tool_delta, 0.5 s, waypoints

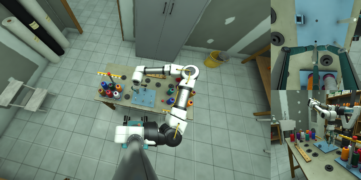R 11 946 352, 0 100 0, -63 0 -78, 7, tips 0 -11 198, 7 5 199, -9 5 199. Base. Camera 1037, 0 93 36, 100 0 0

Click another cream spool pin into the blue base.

R504499521501495500493t500508497i490494496m510492495 B500500500
